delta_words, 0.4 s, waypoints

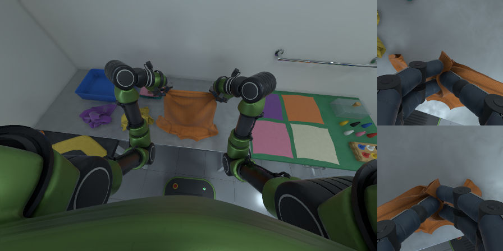R 136 467 398, 0 90 43, 88 20 -43, 0, tips 0 -9 146, 12 4 147, -12 4 147. L -116 467 430, 11 90 41, 96 -21 20, 0, tips 0 8 145, 12 -5 147, -12 -5 147. Base. Head 5 62. Camera 784, 0 88 47, 100 0 0

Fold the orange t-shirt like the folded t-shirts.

R right 1 down 11 away 4 tipnear 1 ccw 1t500516492i500488495m500486493 L right 1 down 12 away 4 tipnear 1 cw 1 open 1t500484492i500513494m500513494
